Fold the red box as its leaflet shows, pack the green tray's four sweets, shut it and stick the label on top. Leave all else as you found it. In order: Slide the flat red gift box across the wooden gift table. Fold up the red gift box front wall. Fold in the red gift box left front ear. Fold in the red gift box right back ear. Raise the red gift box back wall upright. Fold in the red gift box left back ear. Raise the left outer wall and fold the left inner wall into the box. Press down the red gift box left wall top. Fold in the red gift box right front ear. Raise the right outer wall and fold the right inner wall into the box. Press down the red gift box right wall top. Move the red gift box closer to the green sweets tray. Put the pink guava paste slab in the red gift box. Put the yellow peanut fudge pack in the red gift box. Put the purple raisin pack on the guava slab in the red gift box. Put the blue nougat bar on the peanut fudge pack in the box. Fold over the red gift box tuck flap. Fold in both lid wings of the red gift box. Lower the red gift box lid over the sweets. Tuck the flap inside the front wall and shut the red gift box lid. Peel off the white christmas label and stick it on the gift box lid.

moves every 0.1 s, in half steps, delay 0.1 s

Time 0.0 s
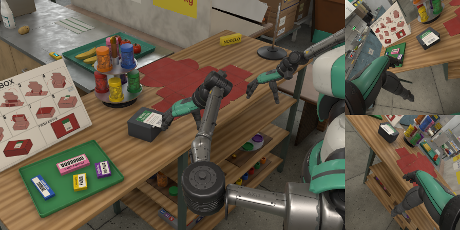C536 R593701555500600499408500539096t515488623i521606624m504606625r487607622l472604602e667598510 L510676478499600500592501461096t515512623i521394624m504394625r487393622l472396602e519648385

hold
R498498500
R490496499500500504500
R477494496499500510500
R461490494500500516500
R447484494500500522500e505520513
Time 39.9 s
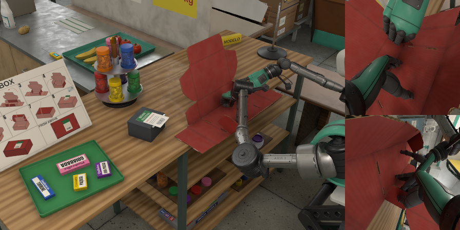C536 R580718599433562541449502414002t514527624i519544623m504544624r488545620l472549609e698711580 L568729575499600502517502402095t515507624i521397625m503397625r488396622l473399604e564705469

R499520486486490481500t505517496 L494524499
R497524490485492475500t506518496i500495498
R493532493483494470500 Lm498495501
R491538495480496466500t505518496
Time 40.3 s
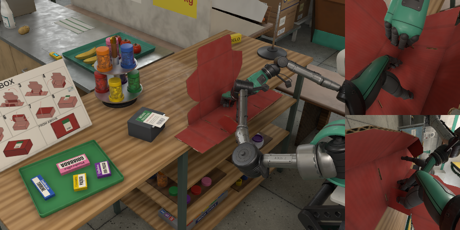C536 R581722596439572532455502411006t514524625i520546624m505543623r488546621l472549609e694709581 L568729575499600502517502402095t515506624i521397625m503396625r488396622l473399604e564705469

R490540497482498466500i500496498 Lm498496501
R490538499487498469500t501517496
R490536501491498475500
R490528505496498484500i500498499
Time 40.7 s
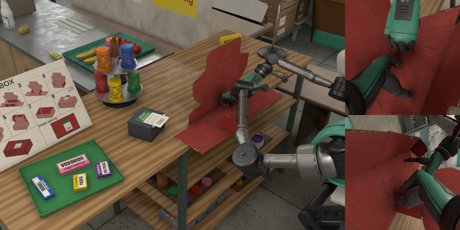C536 R580727595457587524456503410004t518525625i520544623m505543623r488546621l472549609e684705582 L568729575499600502518502402095t516506624i521397625m504395625r488396622l473399604e564705469

R491520509501498492500 Lm498497501
R490512515506498497500t498516497
R490512515506498499500 L492520501t501503499i500497499m498495500r500497499l499496498
R491520511504498500500t496514497m499500501 L494512499t501504499i500496499m499494500r500496499
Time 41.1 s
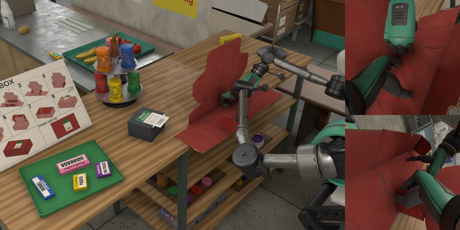C536 R580728596464590526456509410002t519527624i520545624m505543623r488546621l472549609e680703582 L568729575499600502518502402094t516505624i521397625m503394625r488396622l473399604e564705469

R495526507 L493492493m499495500
R496528504 L491460487496498496500t499504500l500498499
R497528506 L486430481499496494500t499504499m501502499e481470492
R497528506 L477420472503494490500t499503499m502504499e476468482
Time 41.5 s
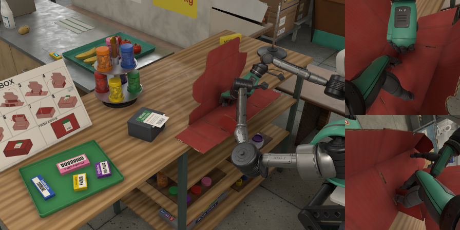C536 R579728596464589529457511411002t519528625i520544623m504543624r488546621l472549609e680703582 L567725573500600500519500402096t516510623i521395624m502388625r488392621l472395602e563703469

L464428462502492486500t499490501i500506501m502510500r500505501l500505503
L451438453502492484500t499490502i500512501m501513501r500511501l500509505
L442448446502490484500t500491501i500511500r500512500l501509505
L435458441504488481500t500491500i500507499m500511500r500511500l501510504
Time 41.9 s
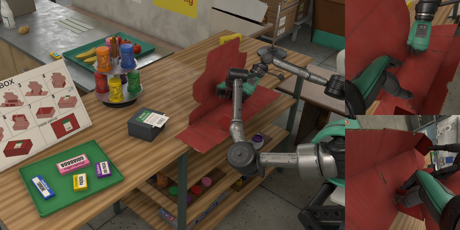C536 R579728596464589529456511411002t519527625i520544623m504543624r488546621l472549609e680703582 L561708564509600503524501403089t515504624i521402627m504399625r488398622l472399604e558698463

L432472443504488481500t500489500i500507499m500512500r500512500l501510503
L428488449504488479500t500490500i500504500m500512500r500511500l500508502
L425498456506486479500t500495500i500505500m500505500r500505500l500505501
L419506456508482479500t500499500i500501500m499500500r500503500
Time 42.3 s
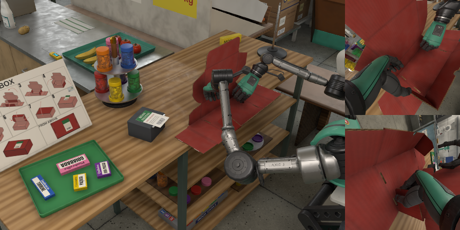C536 R579728596464589529456511411002t519527625i520544623m504543624r488546621l472549609e680703582 L548701551522597508533501406064t515493624i521412625m504414625r488414622l473412609e554698452

L415514459508480479500t500495500i500504500m500501500
L412518467508482479500t500499500i500502500m500502500
L412518485508484483500t500498500m500501500
L412520505507486487500t500501500i500501500m500501500
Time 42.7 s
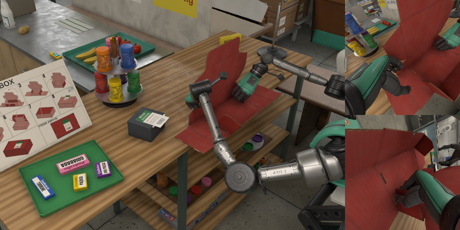C536 R579728596464589529456511411002t519527625i520544623m504543624r488546621l472549609e680703582 L531702542536592519545501411057t515489624i521416625m504416625r488416622l473414609e554700444

L431518513503490492500
L465512512
L491504507500498500500
hold
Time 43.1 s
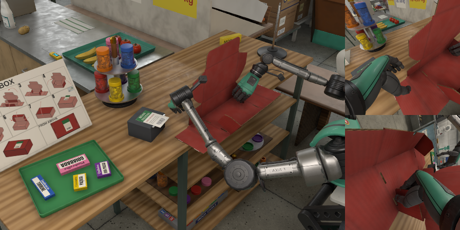C536 R579728596464589529456511411002t519527625i520544623m504543624r488546621l472549609e680703582 L518705542541588525552500414057t515489624i521417625m504417625r488416622l473414609e554699447

hold
hold
hold
L495506507
L493508509
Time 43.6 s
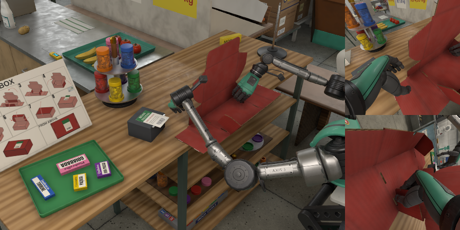C536 R579728596464589529456511411002t519527625i520544623m504543624r488546621l472549609e680703582 L518705542540588525552501415057t515489624i521417625m504417625r488416622l473414609e554699447

hold
hold
hold
L502526518500494498500
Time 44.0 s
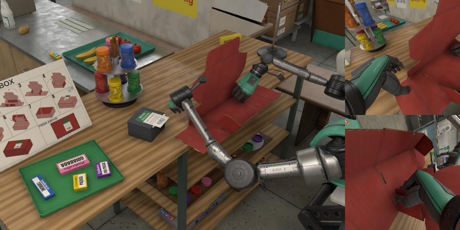C536 R579728596464589529456511411002t519527625i520544623m504543624r488546621l472549609e680703582 L517706543540588525552500415057t515489624i521417625m504417625r488416622l473414609e554699447

L507550529502490496500
L514562539502488496500
L518556536502488496500
L533536511502496498500
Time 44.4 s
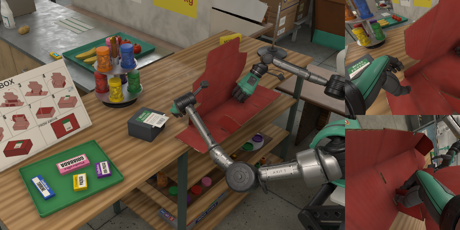C536 R579728596464589529456511411002t519527625i520544623m504543624r488546621l472549609e680703582 L520715549540587529558500419057t515489624i521417625m504417625r488416622l473414609e556703448

L548514483500506500500e504520457
L557504472500512500500e503514451
L562502477500514500500
L564504497502512502500i501502500
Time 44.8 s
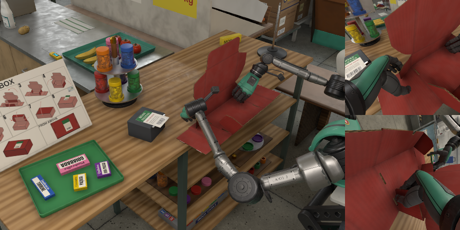C536 R579728596464589529457511411002t519527625i520544623m504543624r488546621l472549609e680703582 L531718545541587528555501416058t515489624i520416625m504417625r488416622l473414609e557708441

L560506516505510506500
L552506531505506510500
L544508540507500513500
L543510548510496517500
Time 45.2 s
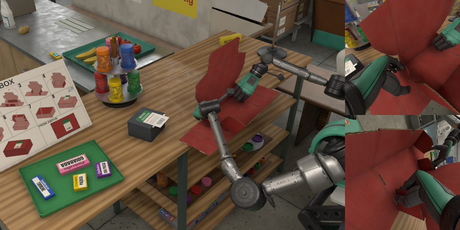C536 R579729596464589529457512411001t519527625i520543623m504543624r488546621l472549609e680703582 L543718547536588529551508414056t515489624i519420625m504417625r488416622l473414609e559711438

L540512550512492519500i503495501
L536512556512488521500
L529512561513482525500i505487501
L510508555513478527500i504491500
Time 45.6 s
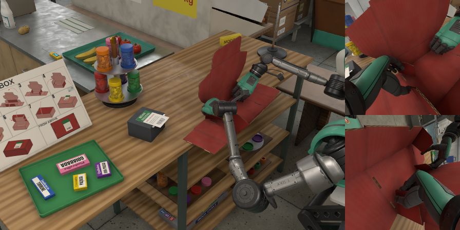C536 R579729598464589530456512411004t519524625i520542622m504543624r488546621l472549609e680703582 L549720557519590540556523420055t515489624i521419626m503419625r488416622l473414609e562715440

L501508550513478525500i500499500
L496506535508484517500i498502500m501496500
L496504519m501496500
L495502509500498502500m501494500
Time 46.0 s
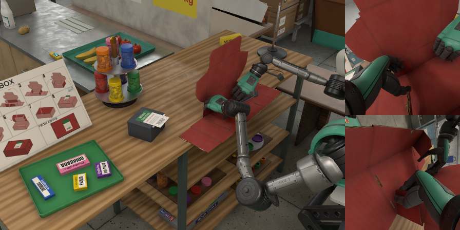C536 R579729598464589530456512411004t520524625i520542623m504543624r488546621l472549609e679703582 L550721565500588547562537431056t515489624i522416625m504421625r488417622l473414609e566720446

L494500505
L497492494495502494500m500493501
L498482482489506489500m500493501
L497468468482510482500m500495500
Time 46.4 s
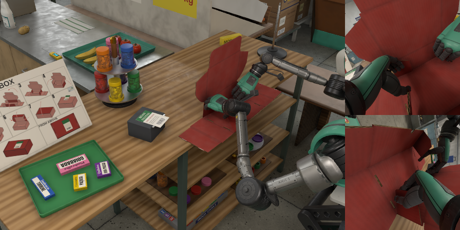C536 R579729598464589530456512411004t520524625i520542623m504543624r488546621l472549609e679703582 L550719564503589546562534430058t515489624i521417625m504416625r488417622l473414609e566720446

L496452462477512474500m500497500
L491432469475514472500
L488422477475514474500t500504500i500496500m500498500r500496500l500497500
L485436473480516482500t500509500i500491500m500494500r500490500l500494499
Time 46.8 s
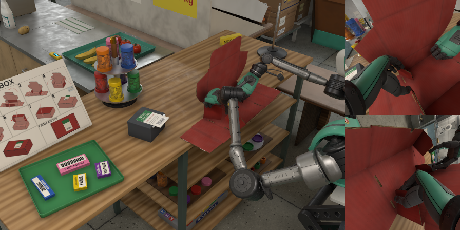C536 R579729597464589529456512411004t520524625i520542623m504543624r488546621l472549609e679703582 L550708556522593530559511420060t515490624i521417625m504413626r488417622l473414609e560711448

L480462462491520487500t500514500i500486500m500489500r500486500l500491497
L469492437503522494500t500516499i500485500m500486500r500484500l500488495
L461514414514524501500t500517497i500484497m500484498r500487499l499486493
L457526402520522502500t500516494i500485494m500484495r500484495l500486491
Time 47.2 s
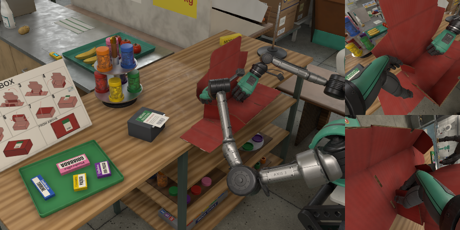C536 R579729597464589529456512411004t520524625i520542623m504543624r488546621l472549609e679703582 L546701544533592523547505412092t515506624i521398625m504399626r488399622l472401605e557706446

L455530402520522502500t500516493i500486492m500484492r500487494l500486490
L453534402520522502500t503514492i500485491m500488493r500486492
L454538404522522502500t500509495i500488492m500492495r500491494
L458542406522520500500m500496497r500494496l499495496
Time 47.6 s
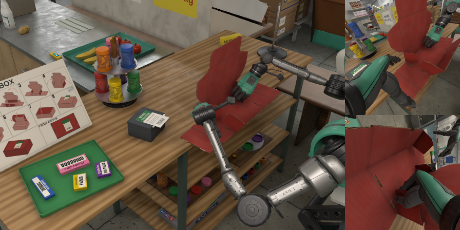C536 R579729597464589529456512411004t520524625i520542623m504543624r488546621l472549609e679703582 L537707523535588532531521407096t516526616i521382618m504381617r487382614l472386595e561712424

L460548408520520498500
L467558415517522494500t499500499l499497497
L476568422515522492500t500500499
L482578429513520493500
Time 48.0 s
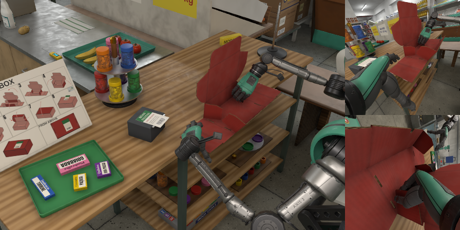C536 R579729597464589529456512411004t520524625i520542623m504543624r488546621l472549609e679703582 L530718503542582539517535408096t515528614i521378615m504378615r487378612l472383593e569717411

L485580439511518493500
L491568455507514493500
L495548472504510496500
L497526488502506498500
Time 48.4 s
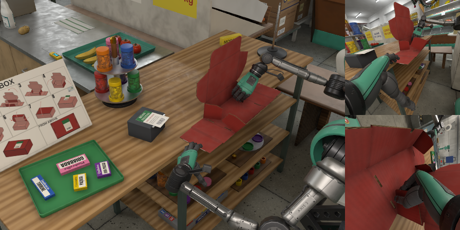C536 R579729597464589529456512411004t520524625i520542623m504543624r488546621l472549609e679703582 L528732491550576541509542410096t515527614i521378615m504378615r487378612l472383592e574721409

hold
L498502502
hold
hold
hold
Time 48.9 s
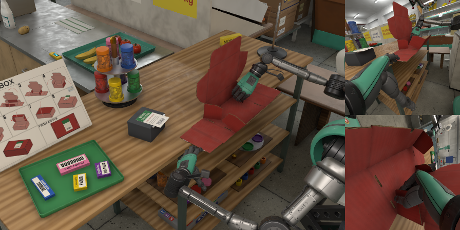C536 R579729597464589529456512411004t520524625i520542623m504543624r488546621l472549609e679703582 L528734489551576540507543410096t515527614i521378615m504378615r487378612l472383592e574722409

L498500502
L500500500
hold
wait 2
Rt498527492i500495498m501498498r500499499 L505528508500496500500
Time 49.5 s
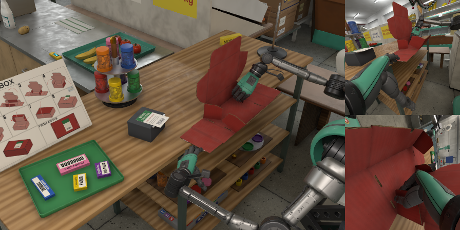C536 R579729597464589529456512411004t520524625i520542623m504543624r488546621l472549609e679703582 L528734489551576540507543410096t515527614i521378615m504378615r487378612l472383592e574722409

Rt500538485i499489494m501495496r501497499 L513556513502492500500
Rt500542482i498487493m501494496r501497499 L522574518502490500500
Rt500542482 L525576526502490500500
Rr500499499 L530558539
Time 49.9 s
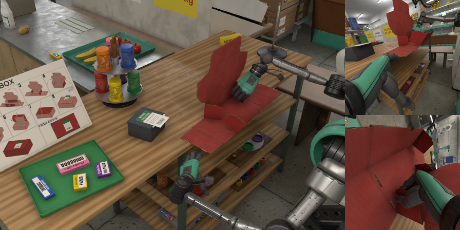C536 R579729597464589529456512411000t520526624i520542623m505539621r488544620l472549609e679703582 L531744491549576543511544411096t515527614i521378615m504378615r487378612l472383592e579726409

Ri498486492 L533534549500498500500
L534516551
L529506547
L517488530
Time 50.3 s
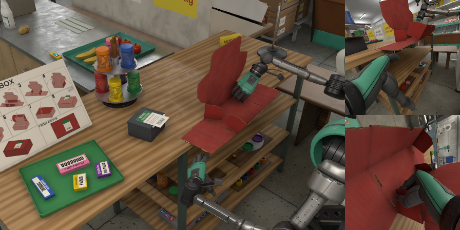C536 R579729598464589529456512411000t521527624i520543623m505537620r489543619l472549609e679703582 L538752501548575545514544411096t515527614i521378615m504378615r487378612l472383592e584731411

L505466512
L498448504
L499436506500498502500e484484486
L499434510501498506500
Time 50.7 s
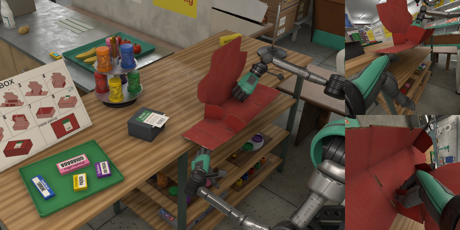C536 R579729598464589529456511411000t521527624i520543623m505537620r489543619l472549609e679703582 L541746505548575545514544411096t515527614i521378615m504378615r487378612l472383592e584730412

L501438512501498510500t500497502i500505503m500503502r500502502l500503503
L511446513501492508500t500492505i500511507m500508506r500508506l500509507
L522456514501488506500t500488507i500514508m500512508r500512508l500512509
L524458522500486504500i500508505m500512507r500513507l500506504
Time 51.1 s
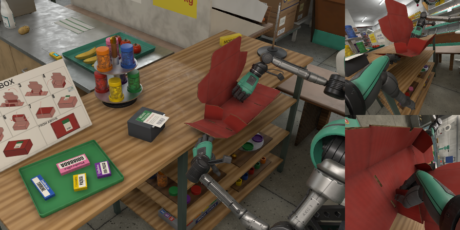C536 R579729598464589529456511411000t521527624i520543623m505537620r489543619l472549609e679703582 L542732507542578547514545412096t515524616i521383618m504381618r487380614l472387596e582728408

R500528498496498500500 L525458529500484500500t500495503i500506503m500506503r500506503l500504503
R500526500488498503500 L526456537500482500500t500497502m500504502r500504502
R500526500481498506500 L527458545500480500500t500499501i501502501m500503501
R500524500477498509500 L530462551500474500500t500491501i501506502m500505501
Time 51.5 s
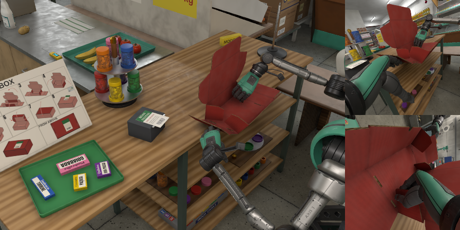C536 R579728597463589526456508411000t520528624i520543623m505537620r489543619l472549609e680703582 L547723512534579551524545414096t515515622i520395624m504392624r488392621l471395602e583727406

R500522500475498511500 L532470555500470500500t500501499i501498499m500500501
R498520502477498510500 L529476549500472500500t500501500m500499500
R496520502481498508500 L523482542500476500500t500503500i501492497
R496520500487498505500 L511490525502486500500i501494498
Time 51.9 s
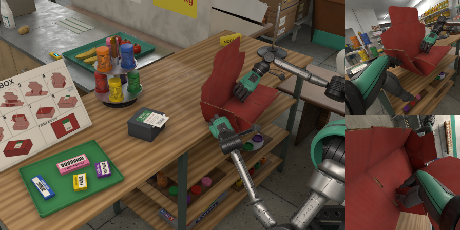C536 R580728598457589514456492411000t518530623i521546624m505539621r489543619l472549609e681705581 L554715523523579557541545421096t515513622i521398625m504394626r488393621l472396602e582727408

L501498510
hold
hold
Li501498499
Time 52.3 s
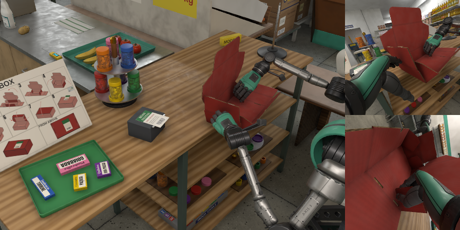C536 R580728598455589511456488411000t518531623i521547624m505540621r489543619l472549609e681706581 L556714526519578559546546424096t515513623i521393623m504394625r488393621l472396602e582729410

Li501499499
L496504502i501501500
Li501502501
Li501504502
Li500505502
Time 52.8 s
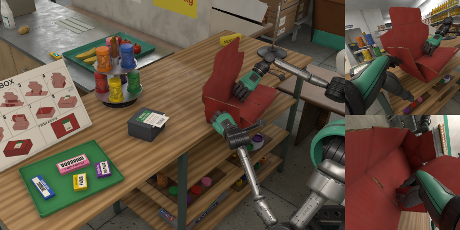C536 R580728598455589511456488411000t518531623i521547624m505540622r489543619l472549609e681706581 L555714526519578559546546424096t515513623i521396624m504394625r488393621l472396602e582729410

Rt502535484 Li500505501
Li500505501
Li500504501
Li500504502
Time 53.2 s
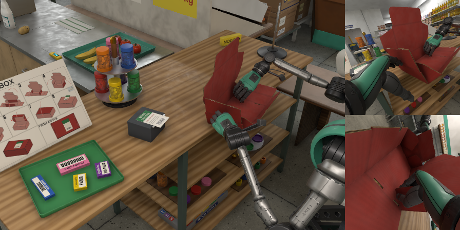C536 R580728598455589510456488411000t518531623i521547624m504540622r489543619l472549609e681706581 L555714526519578559546546424096t515513623i521403626m504394625r488393621l472396602e582729410

R494524499 L498504502i500504501
R494524499494498499500e495492494 Li501500500e506492499
Re495482488 L496504504i500497499e512482497
R496524500e494478483 Li500495499e517474494
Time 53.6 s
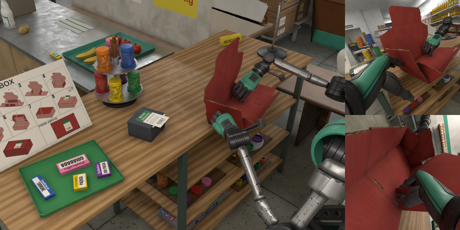C536 R580728598455589510456488411000t517532623i521547624m504541622r489543619l472549609e681705581 L556714526519578559546546424096t515513623i521407627m504394625r488393621l472396602e583728410

Re494478481 L498504502i500495499e519472494
Re494478483 Li501495499e517472494
R498522498496498500500e494482485 L496502502e513474495
R498520498e495488487 L496502502i501496498e508482497
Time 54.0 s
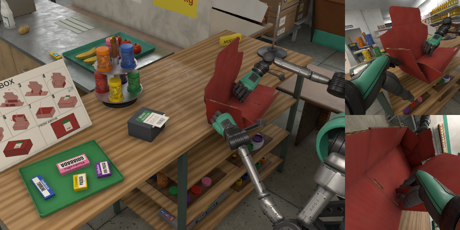C536 R580728598455589510456488411000t517532623i521547624m504541622r489543619l472549609e680698578 L556714526519578559546546424096t515513623i521403627m504394625r488393621l472396602e587722408

Li501496499
Li501497499
hold
Li500499500
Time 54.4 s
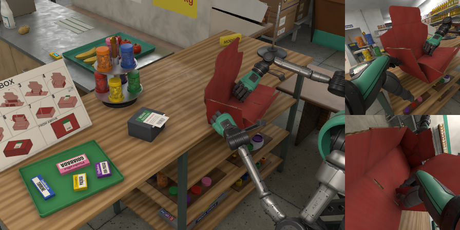C536 R580728598455589510456488411000t517532623i521547624m504541622r489543619l472549609e680696577 L555714526519578559546546424096t515513623i521401626m504394625r488393621l472396602e588720408

Li500499500
L500500504500498498500i499500500
L511500505498488498500i500501500
L525500505498476498500
L531498507498466498500i501501500
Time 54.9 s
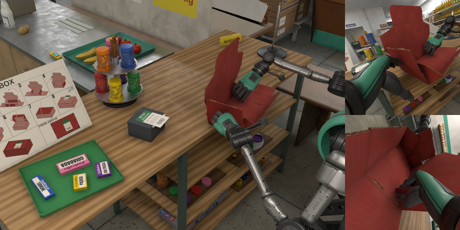C536 R579728598455589510456488411000t517532623i521547624m504541622r489543619l472549609e680696577 L557714526516579559551545427096t515513623i520402626m504394625r488393621l472396602e589721408

L533498507498464496500i501502501
R496520500 L531498509498464496500i501502501
L529498511500464498500
L530498513500462498500i501499500
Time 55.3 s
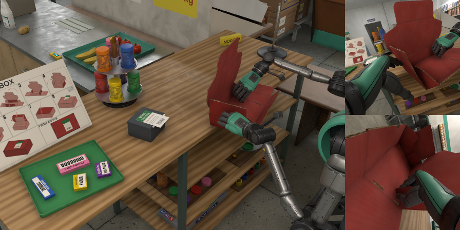C536 R579728598455589510456488411000t517532623i521547624m504541622r489543619l472549609e680696577 L564713527501579561570543443096t515513623i520403627m504394625r488393621l472396602e602729414

R498520500 L530496515500462496500e562522550
L528496517500464496500i501498499e539512544
Rt503533485m501494496 L526498519500464496500e527508541
L525498524504466498500i502498499e518506538
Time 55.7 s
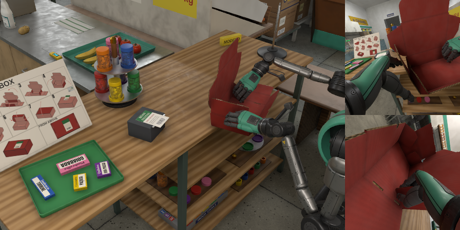C536 R579728597455589510457488411000t517533623i521547624m504542623r489543619l472549609e680696577 L569713530486579560584541465096t515513623i520402626m504394625r488393621l472396602e616734424

L521498528508470501500t500498501i501503501m500502500r500503500l500501501e510504535
L513500527506478503500t500492501i500507500m500508500r500508500l501505503e501502524
L504502522505488506500t500488501i500511500m500512500r500512500l501508504e489500513
L488502523503496508500t502486501m500512500r500512500e466496506
